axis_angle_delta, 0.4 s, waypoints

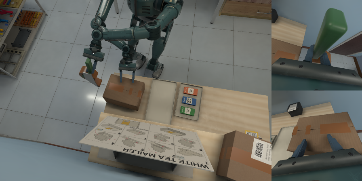R 568 166 129, 75 35 -56, 43 -90 0, 70. L 675 1 307, 81 11 -57, 25 -95 18, 22. Base. Camera 923 539 1228, -28 -24 -93, -52 85 -7

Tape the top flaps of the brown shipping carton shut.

right position: -0.1 -0.1 -1.1; rotation: -0.42 0.78 0.47 0.7
left position: -0.5 2.6 -4.3; rotation: -0.98 -0.11 -0.17 2.1; gripper: 0.0
base: 0.0 0.0 0.0
